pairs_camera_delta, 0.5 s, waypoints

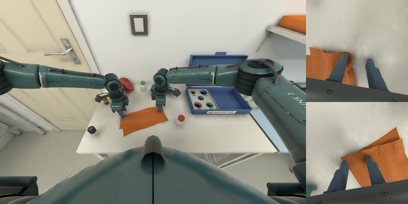R 36 32 608, -1 68 74, 1 74 -68, 36. L -167 59 582, 1 67 74, 0 -74 67, 38. Base. Head 0 48. Camera 489, 0 -67 -74

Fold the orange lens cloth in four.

R: position x=+20 y=-49 z=-52 rotation rx=-0.1 ry=+0.0 rz=+0.1 | L: position x=-20 y=-48 z=-53 rotation rx=+0.2 ry=-0.2 rz=+0.3 | base forward=+0 left=+0 turn_left=+0.0 | head pan=-0.1 tilt=-0.1
